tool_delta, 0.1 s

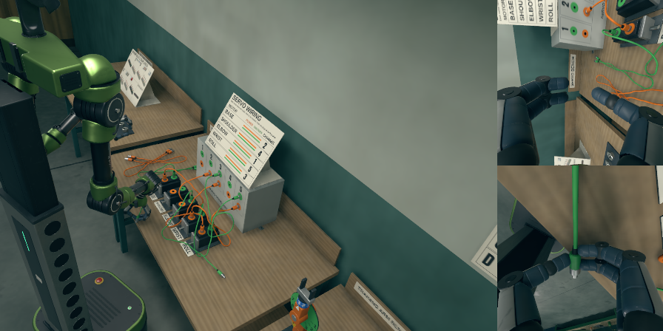R -384 1350 1318, 5 99 -12, 100 -4 8, 7, tips 0 -20 127, 12 5 129, -12 5 129. L -481 1036 1617, 85 44 29, -39 89 -22, 30, tips 0 24 130, 12 -23 130, -12 -23 131. Base. Camera 1359, 7 59 81, 99 -11 0

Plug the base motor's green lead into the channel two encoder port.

R495503453500500499493t500518489i500488493m500487492 L500500500500500500499t500500500i500500500m500500500 B500500500
